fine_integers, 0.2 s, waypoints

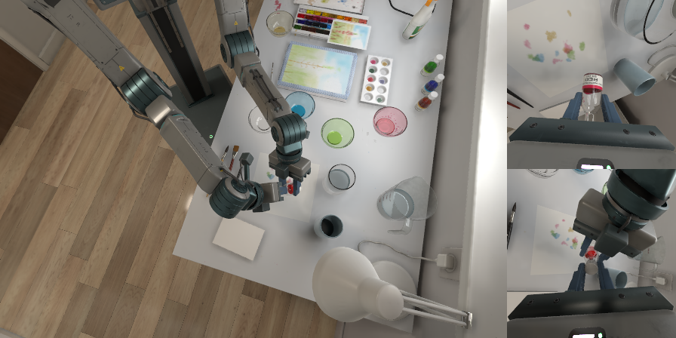R 760 67 177, 5 58 -81, 40 73 55, 22. L 760 108 127, 50 -19 -85, 81 45 37, 36. Camera 868 -22 887, -27 8 -96, 45 89 -6
75974,6722,17724,-6230,-28474,-9278,2247,75958,10762,12683,13998,21776,1561,3625

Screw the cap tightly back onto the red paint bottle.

76289,6919,16507,-5588,-26799,-11674,1610,75945,10790,12701,13927,21735,1663,3054
